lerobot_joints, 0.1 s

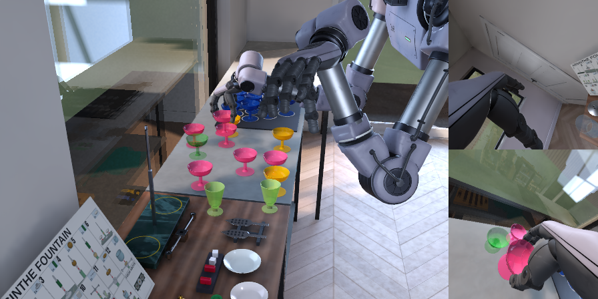R joints 11 0 95 -26 -79 44, 521 -345 153, 1 0 -100, 71 -71 1, 64, tips 15 9 124, 24 88 125, 5 88 125, -11 40 59, -27 39 53. L joints 20 19 138 -39 -109 8, 387 465 476, 10 57 -81, -68 -56 -48, 96, tips 15 12 123, 26 -105 124, 5 -106 125, -16 -106 122, -40 -102 103. Torso joints 740. Base. Camera 470 1165 762, 3 -90 -44, -100 -3 -1
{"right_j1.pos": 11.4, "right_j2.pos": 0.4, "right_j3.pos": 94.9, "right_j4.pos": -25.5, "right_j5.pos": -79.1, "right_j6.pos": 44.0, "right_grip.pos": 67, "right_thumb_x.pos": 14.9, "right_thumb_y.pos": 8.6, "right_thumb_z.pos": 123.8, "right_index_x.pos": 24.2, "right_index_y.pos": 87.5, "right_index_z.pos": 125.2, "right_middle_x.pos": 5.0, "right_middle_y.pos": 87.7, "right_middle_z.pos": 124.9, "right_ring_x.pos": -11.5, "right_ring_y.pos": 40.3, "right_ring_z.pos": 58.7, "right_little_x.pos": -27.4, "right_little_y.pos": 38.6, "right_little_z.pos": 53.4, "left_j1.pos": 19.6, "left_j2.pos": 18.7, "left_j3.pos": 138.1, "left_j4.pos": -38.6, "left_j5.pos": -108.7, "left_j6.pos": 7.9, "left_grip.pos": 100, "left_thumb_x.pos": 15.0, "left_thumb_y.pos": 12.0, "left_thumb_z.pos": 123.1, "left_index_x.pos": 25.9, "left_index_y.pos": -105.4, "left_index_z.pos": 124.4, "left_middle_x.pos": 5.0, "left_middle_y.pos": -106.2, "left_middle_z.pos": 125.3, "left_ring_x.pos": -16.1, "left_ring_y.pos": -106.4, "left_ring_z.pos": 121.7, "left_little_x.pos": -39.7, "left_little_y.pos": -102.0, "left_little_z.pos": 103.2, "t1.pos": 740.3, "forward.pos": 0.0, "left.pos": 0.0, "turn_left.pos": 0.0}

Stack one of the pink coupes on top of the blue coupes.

{"right_j1.pos": 11.7, "right_j2.pos": 0.4, "right_j3.pos": 95.1, "right_j4.pos": -25.4, "right_j5.pos": -79.7, "right_j6.pos": 43.7, "right_grip.pos": 51, "right_thumb_x.pos": 15.8, "right_thumb_y.pos": 23.0, "right_thumb_z.pos": 123.0, "right_index_x.pos": 23.3, "right_index_y.pos": 78.7, "right_index_z.pos": 125.2, "right_middle_x.pos": 5.0, "right_middle_y.pos": 79.4, "right_middle_z.pos": 123.9, "right_ring_x.pos": -11.4, "right_ring_y.pos": 40.8, "right_ring_z.pos": 57.9, "right_little_x.pos": -27.2, "right_little_y.pos": 38.8, "right_little_z.pos": 52.7, "left_j1.pos": 19.6, "left_j2.pos": 18.6, "left_j3.pos": 138.1, "left_j4.pos": -38.7, "left_j5.pos": -108.7, "left_j6.pos": 7.9, "left_grip.pos": 100, "left_thumb_x.pos": 15.0, "left_thumb_y.pos": 11.9, "left_thumb_z.pos": 123.1, "left_index_x.pos": 25.9, "left_index_y.pos": -105.4, "left_index_z.pos": 124.4, "left_middle_x.pos": 5.0, "left_middle_y.pos": -106.2, "left_middle_z.pos": 125.3, "left_ring_x.pos": -16.1, "left_ring_y.pos": -106.4, "left_ring_z.pos": 121.7, "left_little_x.pos": -39.7, "left_little_y.pos": -102.0, "left_little_z.pos": 103.2, "t1.pos": 740.2, "forward.pos": 0.0, "left.pos": 0.1, "turn_left.pos": 0.0}
